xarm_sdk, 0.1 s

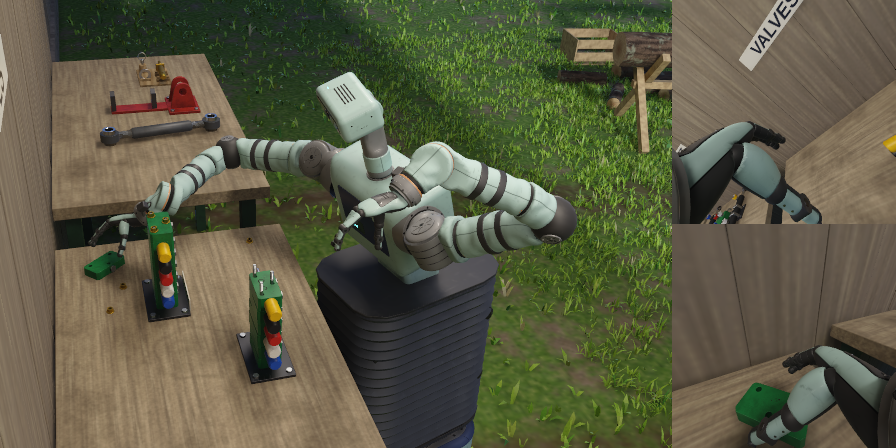R 675 -381 59, 63 32 -70, 45 -89 0, 81, tips 13 -7 104, 20 88 105, 6 88 105. L 421 362 400, 33 0 -94, -94 0 -33, 81, tips 13 11 103, 20 -88 105, 5 -90 105. Base. Camera 1140 1348 1157, -48 -71 -51, -84 54 4
right.set_servo_cartesian([675.1, -381.0, 59.2, -179.9, -45.2, 26.9])
right.set_gripper_position(850)
right.move_thumb(13.0, -7.0, 103.9)
right.move_index(19.9, 87.9, 104.7)
right.move_middle(5.6, 88.5, 105.1)
left.set_servo_cartesian([420.7, 362.2, 399.8, -160.8, 0.3, -90.1])
left.set_gripper_position(850)
left.move_thumb(12.8, 10.7, 103.2)
left.move_index(19.9, -87.7, 104.8)
left.move_middle(5.1, -89.7, 105.4)
base.move(0.0, 0.0, 0.0)

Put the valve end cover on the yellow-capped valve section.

right.set_servo_cartesian([679.5, -379.7, 35.6, -180.0, -45.2, 27.0])
right.set_gripper_position(751)
right.move_thumb(12.9, -0.4, 104.2)
right.move_index(19.9, 82.7, 105.3)
right.move_middle(5.6, 83.3, 105.1)
left.set_servo_cartesian([421.2, 362.2, 399.7, -160.8, 0.3, -90.1])
left.move_thumb(13.1, 10.8, 103.2)
left.move_index(20.4, -89.4, 103.9)
left.move_middle(5.1, -89.9, 105.4)
base.move(0.0, -0.1, 0.0)
